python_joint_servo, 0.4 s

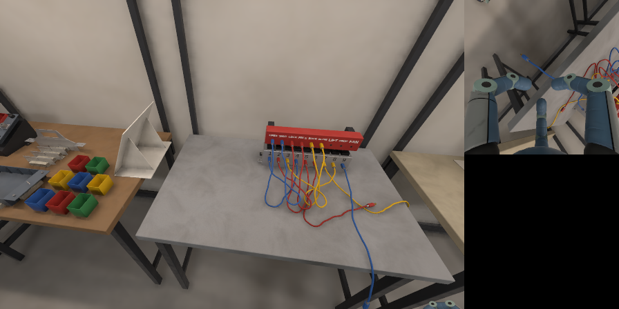R joints 71 28 135 -121 -46 34, 209 -244 928, 46 34 -82, 80 25 54, 36, tips 0 -26 133, 22 13 133, -23 13 133. Torso joints 305. Base. Camera 53 222 1565, 75 11 -66, 14 -99 0
arm.servo_j([1.244, 0.489, 2.355, -2.109, -0.798, 0.596])
arm.gripper.move(0.036)
arm.move_thumb(0.000, -0.026, 0.133)
arm.move_index(0.022, 0.013, 0.133)
arm.move_middle(-0.023, 0.013, 0.133)
torso.move(0.305)
base.move(0.000, 0.000, 0.000)

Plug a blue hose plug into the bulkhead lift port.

arm.servo_j([1.215, 0.685, 2.331, -1.940, -0.703, 0.363])
arm.gripper.move(0.035)
arm.move_middle(-0.022, 0.013, 0.133)
